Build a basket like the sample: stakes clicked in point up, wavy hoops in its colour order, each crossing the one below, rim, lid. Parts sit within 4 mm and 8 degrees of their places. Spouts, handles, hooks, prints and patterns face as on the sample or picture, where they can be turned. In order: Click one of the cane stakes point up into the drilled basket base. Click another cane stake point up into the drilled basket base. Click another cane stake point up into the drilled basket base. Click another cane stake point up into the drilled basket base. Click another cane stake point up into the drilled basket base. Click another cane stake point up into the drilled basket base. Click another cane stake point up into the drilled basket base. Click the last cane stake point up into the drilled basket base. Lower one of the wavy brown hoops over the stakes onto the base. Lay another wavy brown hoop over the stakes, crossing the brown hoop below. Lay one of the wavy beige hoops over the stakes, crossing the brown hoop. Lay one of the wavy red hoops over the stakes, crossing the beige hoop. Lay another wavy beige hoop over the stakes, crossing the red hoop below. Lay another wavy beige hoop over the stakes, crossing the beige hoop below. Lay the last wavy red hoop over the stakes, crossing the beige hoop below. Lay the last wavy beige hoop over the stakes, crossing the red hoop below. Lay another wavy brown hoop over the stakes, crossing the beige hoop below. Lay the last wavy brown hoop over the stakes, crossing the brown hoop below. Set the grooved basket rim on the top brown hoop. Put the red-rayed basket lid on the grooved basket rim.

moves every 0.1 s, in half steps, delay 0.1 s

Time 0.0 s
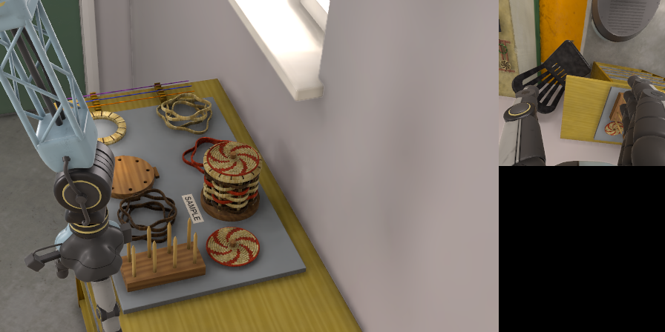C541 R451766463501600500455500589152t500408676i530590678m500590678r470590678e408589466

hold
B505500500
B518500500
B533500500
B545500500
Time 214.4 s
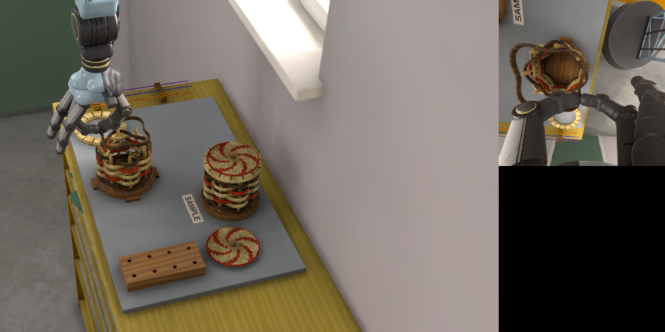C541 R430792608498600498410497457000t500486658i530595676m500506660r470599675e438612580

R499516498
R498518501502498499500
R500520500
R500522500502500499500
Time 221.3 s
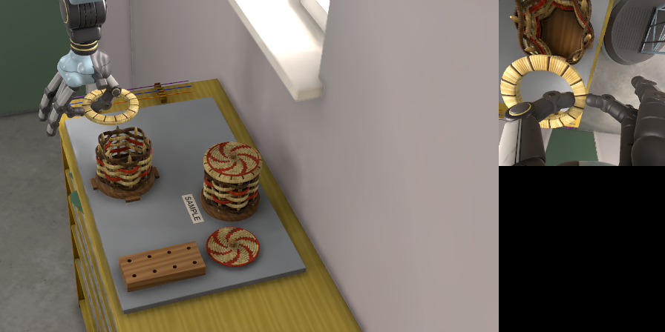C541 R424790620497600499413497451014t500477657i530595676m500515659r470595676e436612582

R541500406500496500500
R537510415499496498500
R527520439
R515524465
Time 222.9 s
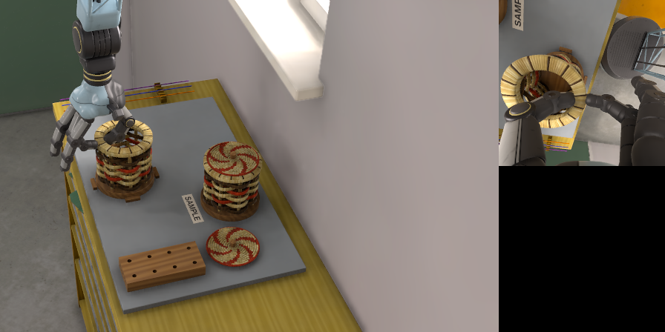C541 R432796600498600494415495447014t500477657i530595676m500515659r470595676e441615578

R498514501
hold
hold
hold
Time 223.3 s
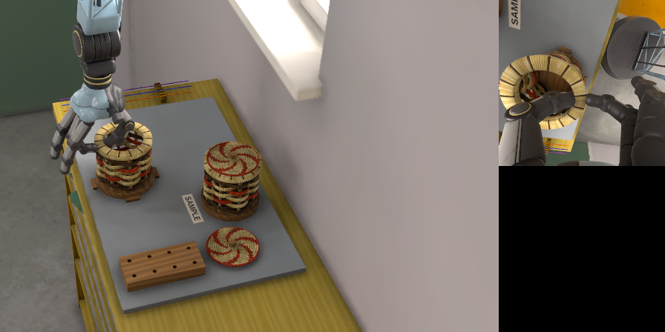C541 R432798601498600494415495447014t500478657i530595676m500515659r470595676e440616580

hold
Rt500506497m500490495
R502500499t500502499m500496498
Rt500499500m500500501
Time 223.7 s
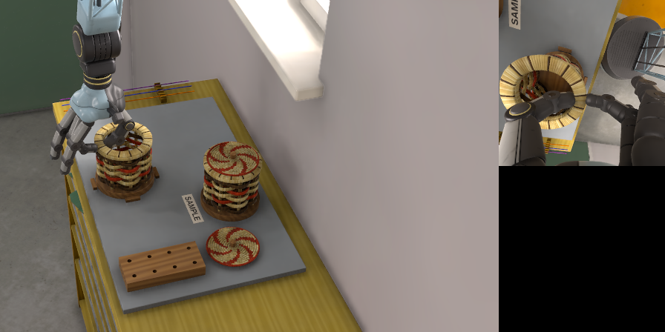C541 R432798601498600494415495447015t500477657i530595676m500516660r470595676e440616579

R500500500m500501500
Rt500499500
R500496500t500499500m500500499
R502482499t500497500i500502499m500503500r500502499
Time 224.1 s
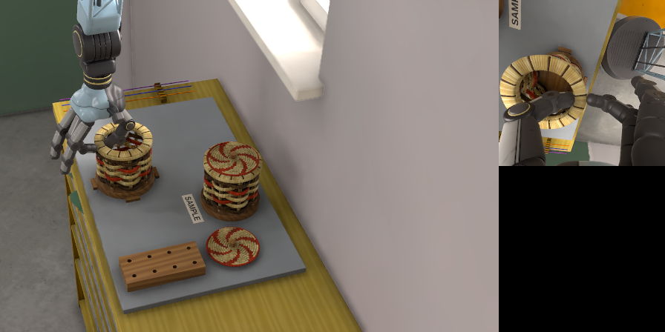C541 R432797601498600494415495447018t500476657i530595676m500517660r470595676e440616579

R506466495500504500500t500495500m500505499
R524462485500512500500
R546468471500520500500t500499500i500513493m500504500r500513494
R571482458503526501500t500501501i500520488r500520489
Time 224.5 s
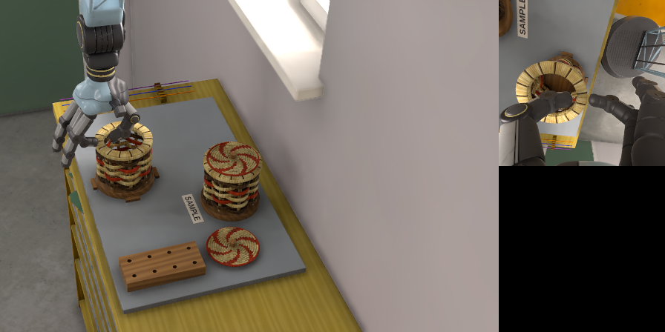C541 R437790597498600494411496454027t500472657i530600674m500522659r470599674e443610570

R588492447503532501500t500502501i500519488
R595502441501534502500i500515489r500515489
R596508443501534502500i500509493r500510492
R596514443503534501500t500501500i500506495r500508494
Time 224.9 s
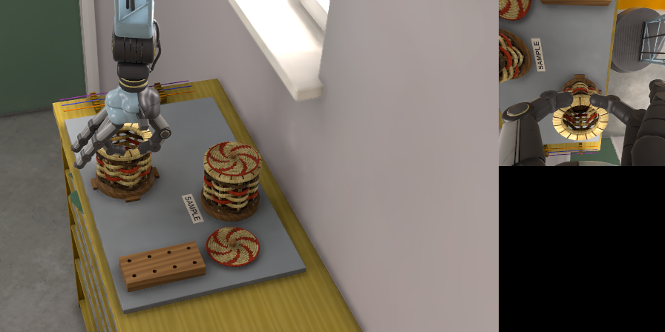C541 R457790586496600496403495477026t500473658i530621660m500523659r470620661e453613548

R596516445502534499500
R595522444502534499500i500502498
R595524444502534499500r500501499
R595528444502534499500
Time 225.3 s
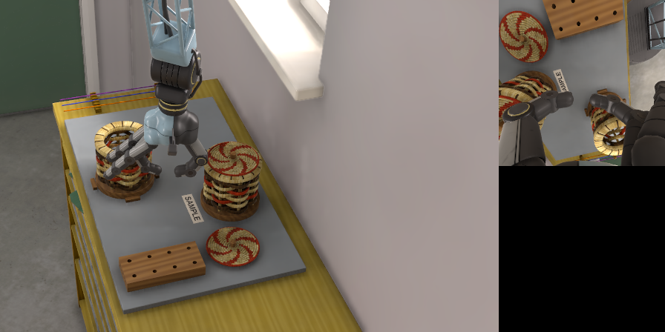C541 R480795572494600499400495506026t500474658i530624657m500523659r470623659e460621530

R593530445502534499500
R591534445502534499500
R589538446501532497500
R587546450501532497500
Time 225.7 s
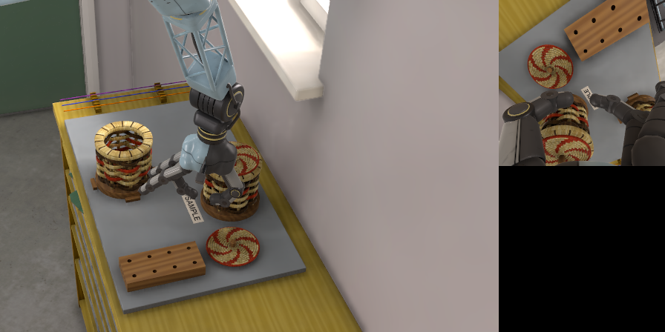C541 R497802561494600501404494528026t500474658i530624657m500523659r470623659e465633516

R576552456501532497500
R553550468501526497500
R531542482501516497500
R512524493501508497500
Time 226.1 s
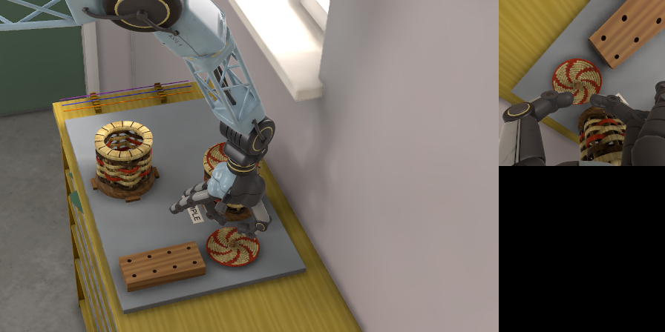C541 R510812554495600502411494545026t500474658i530624657m500523659r470623659e468645511

hold
hold
hold
hold
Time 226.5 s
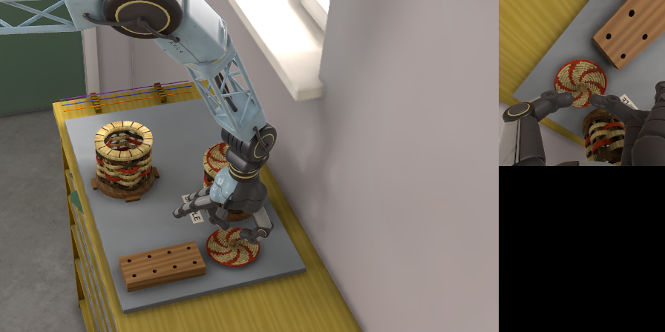C541 R510813554496600503412495546026t500474658i530624657m500523659r470623659e468646511

R500518504498500501500
R499536507
R497544506
R501538502
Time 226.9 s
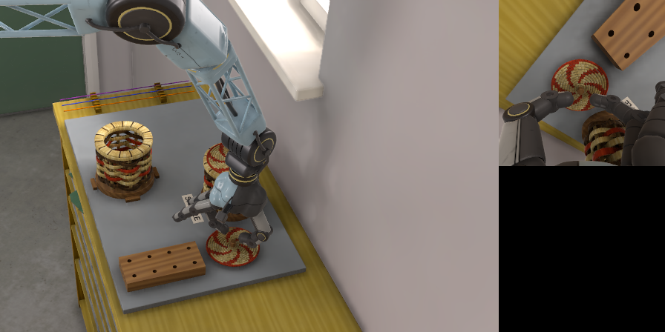C541 R510819555495600502412495546026t500474658i530624657m500523659r470623659e469651513

R499528498
R499518498
R500508500
R498504501
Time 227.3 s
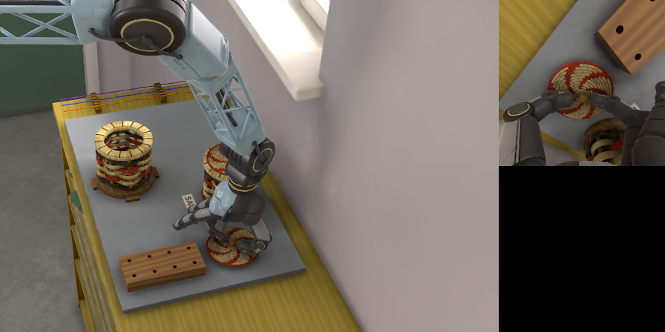C541 R510823554496600502412495546025t500475657i530624657m500523659r470623659e469655514

hold
R498504501501500502500
hold
hold
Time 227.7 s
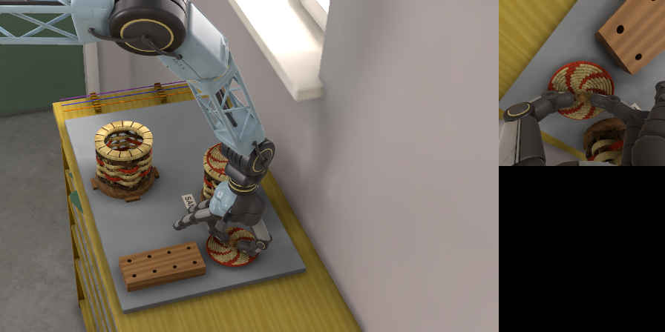C541 R510823554495600502412495547025t500475657i530624657m500523659r470623659e469655514

R498502501t500500501m500499500
Rt500504501m500496501
hold
Rm500495500
Rt500503501m500495500
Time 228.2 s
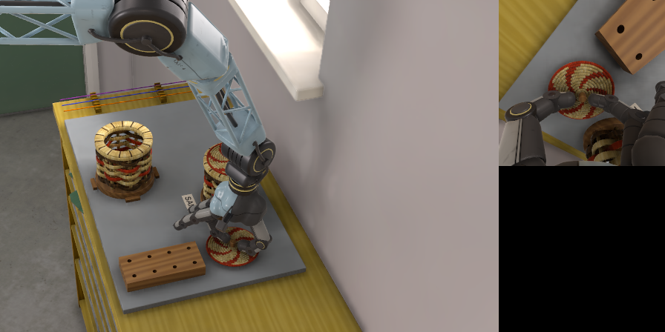C541 R510823554495600502412495547018t500478657i530624657m500519660r470623659e469655514

Rt500503501m500495500
Rt500503500m500495500
Rt500503500m500500499
Rt500504500m500501499
Rt500504500
Rt500504500
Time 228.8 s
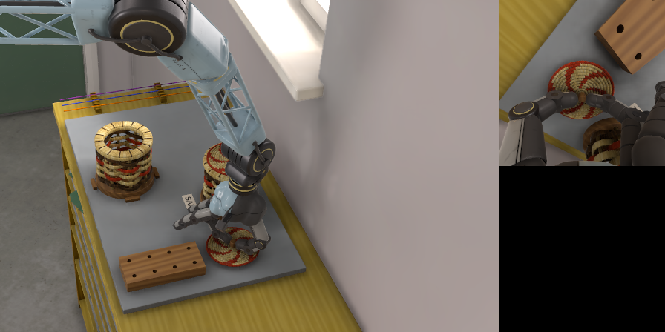C541 R510823555495600502412495546010t500484657i530624657m500517660r470623659e469655514

Rt500500499i500499502m500495498r500501499
Rt500502498i500496504m500489495r500497502
Rt500505497i500493506m500485493r500493506
R500496500t500504498i500493506m500489495r500492507
R500476500t500503499i500492506m500494497r500493505
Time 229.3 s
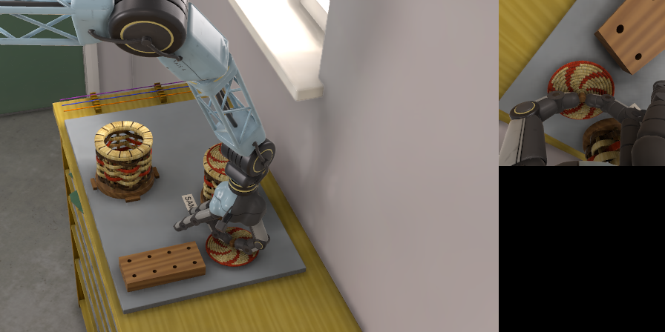C541 R510824555495600502412495546007t500484657i530620661m500514659r470616664e469655514

R500452500t500502499i500492506m500496498r500494504
R500422500i500492506r500494504
R500400500i500492505m500495498r500494504
R499394503500502500500t500503499i500492505m500494498r500494503
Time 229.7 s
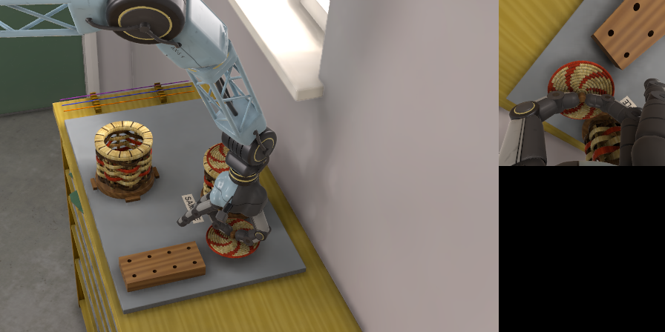C541 R510811555495600502412495547008t500483657i530611668m500515659r470608670e467642512

R492402506500504500500t500504498i500493504m500493496
R475416522499508503500t500505498i500493504m500491496r500497502e479428500
R455430539499512503500m500490495r500495503e478430518
R436448554498514501500t500506497i500496502m500489495r500495502
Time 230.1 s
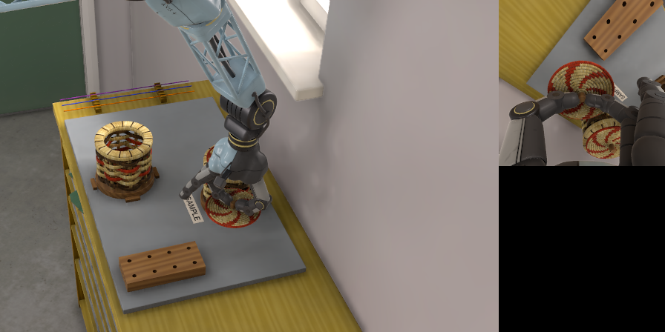C541 R506791558495600503414495551007t500483657i530601673m500514659r470603673e462624512

R422460563498514501500t500507497i500497501m500488494r500499500
R416472569500514500500i500497501r500499500
R415480570501514502500t500508496i500497501m500488493r500496501
R413488571499514503500i500497501r500496502
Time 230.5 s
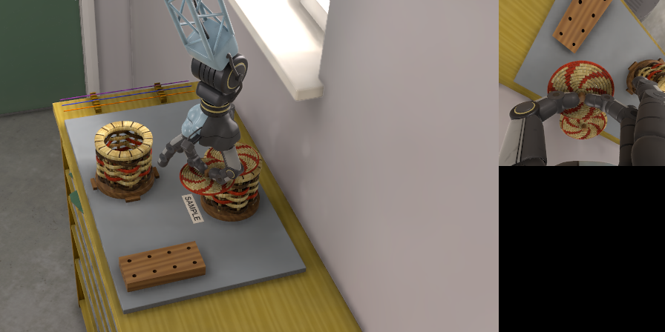C541 R490783572496600503420495560007t500484657i530597675m500514659r470599675e457612528

R413492571498516501500
R413498571500516500500
R411502571501514502500
R413506571499514503500
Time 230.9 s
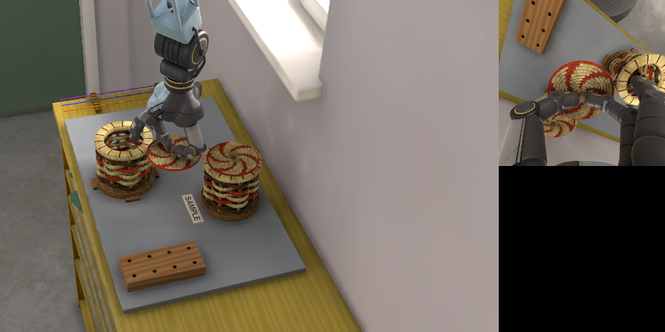C541 R471782587496600503427495569007t500484657i530595676m500514659r470596676e450607548

R415510570498514501500
R415516571500514500500
R419520565500512500500
R439524548500510500500
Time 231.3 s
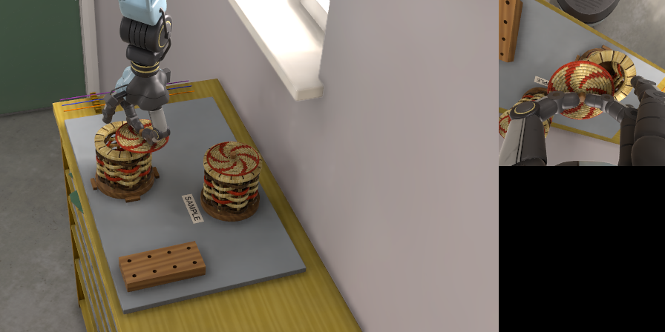C541 R452785603496600504435495576007t500484657i530595676m500514659r470596676e440606570

R461524529498508501500
R482516514
Rt500506497m500489495r500499500
Rt500504498i500499500m500493497r500498500
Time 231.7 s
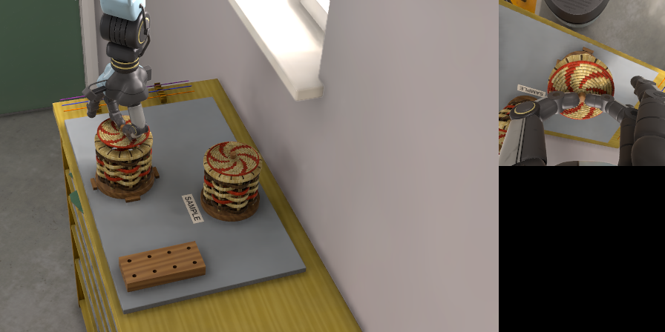C541 R445789609496600503439495579007t500484657i530595676m500514659r470596676e437609577

R499498498t500503499m500495498
Rm500494497
R500500500502500499500i500501500r500501500
hold
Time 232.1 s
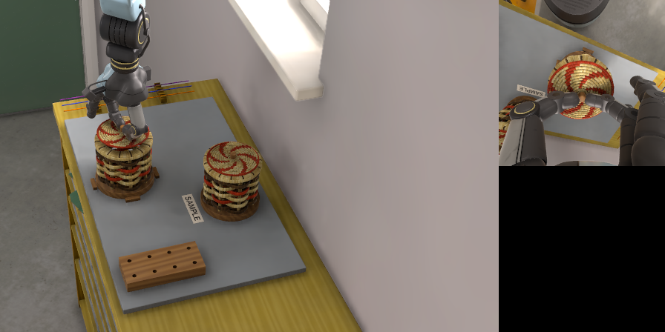C541 R445789608496600503439495579007t500484658i530593676m500514660r470593676e437608577

hold
R500504500501500502500
R500510500502500504500
R500514500
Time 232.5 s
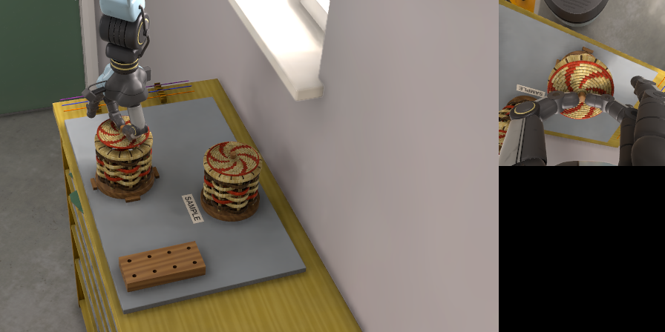C541 R445790608496600504439494579007t500483658i530595676m500514660r470595676e439610576

R500514500
R498514501
R500512500
R502508499
